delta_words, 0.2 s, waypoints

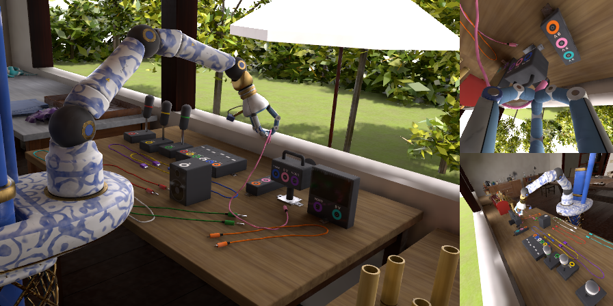R 152 403 1460, 50 86 -13, 38 -8 92, 1, tips 0 -10 133, 5 2 130, -8 5 133. Base. Camera 1376, 1 31 95, 100 -5 0

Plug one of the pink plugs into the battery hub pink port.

R right 3 down 42 away 26 tipnear 12 ccw 4 tipright 3 close 1t500507495i493496495m511493491 B500500500
